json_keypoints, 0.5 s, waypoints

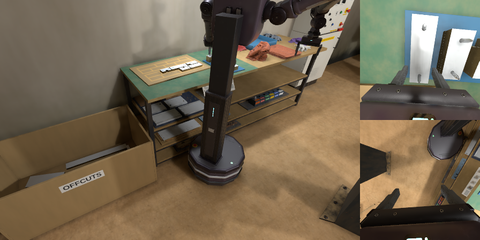R 302 -413 1137, 0 0 -100, 0 100 0, 110. L 533 397 916, 0 0 -100, -42 -91 0, 63. Base. Camera -1300 -498 1635, 65 46 -61, 57 -82 0
{"right": {"points": [301.9, -413.4, 1257.1, 301.5, -478.1, 1136.9, 301.6, -348.1, 1137.2]}, "left": {"points": [532.7, 396.7, 1036.0, 515.5, 359.4, 915.8, 550.6, 434.7, 916.1]}, "base": [0.0, 0.0, 0.000]}

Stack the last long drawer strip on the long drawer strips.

{"right": {"points": [301.7, -413.3, 1257.2, 301.3, -478.0, 1137.0, 301.3, -348.0, 1137.4]}, "left": {"points": [461.7, 430.3, 1066.2, 444.3, 392.8, 946.1, 479.4, 468.2, 946.3]}, "base": [-0.2, 0.0, 0.000]}
